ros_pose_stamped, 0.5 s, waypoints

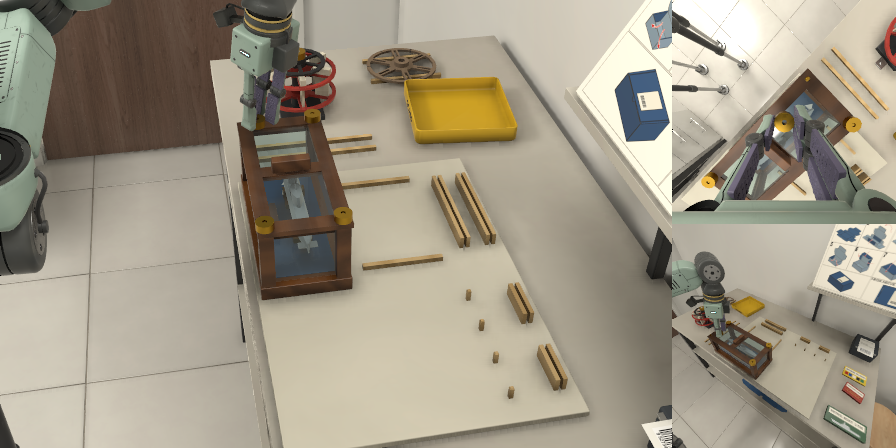R 576 216 194, -12 12 -99, 74 67 -1, 24. Base. Camera 458 -913 891, 16 76 -62, 98 -20 0
pose: {position: {x: 0.5760, y: 0.2160, z: 0.1938}, orientation: {x: -0.403, y: -0.911, z: -0.028, w: 0.081}}
gripper: {position: 0.0237}
base: {forward: 0.0000, left: 0.0000, turn_left: 0.000}

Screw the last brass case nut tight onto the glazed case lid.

pose: {position: {x: 0.5631, y: 0.2820, z: 0.1698}, orientation: {x: -0.291, y: -0.953, z: -0.024, w: 0.083}}
gripper: {position: 0.0000}
base: {forward: 0.0000, left: 0.0001, turn_left: 0.001}
